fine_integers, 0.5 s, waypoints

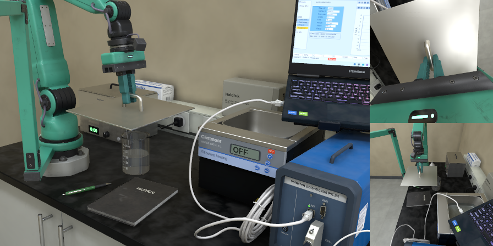R 218 -203 270, 12 -11 -99, -71 -70 -1, 11. Camera 222 -1178 493, 14 95 -28, 99 -14 3
21798,-20320,26975,28396,-11829,2347,1095

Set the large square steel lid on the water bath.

37334,-6115,28125,29196,-12315,2530,0
